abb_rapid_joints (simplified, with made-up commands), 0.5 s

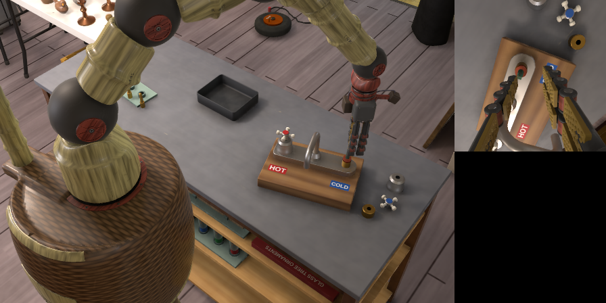R joints 32 43 31 68 -1 38 -156, 603 -364 171, 0 -1 -100, -83 -56 1, 38. Torso joints 431. Base. Camera -399 -636 1178, 57 40 -72, 54 -84 -4
MoveAbsJ [32.3,43.1,30.5,67.7,-0.8,38.0,-155.7], v10, fine, tool0;
g_MoveTo 38.1;
Set_torso [430.8];
Set_base [0.0,0.0,0.0];

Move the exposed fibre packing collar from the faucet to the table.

MoveAbsJ [31.0,44.0,30.5,67.1,0.1,37.7,-155.7], v40, fine, tool0;
Set_base [-0.1,0.0,0.0];
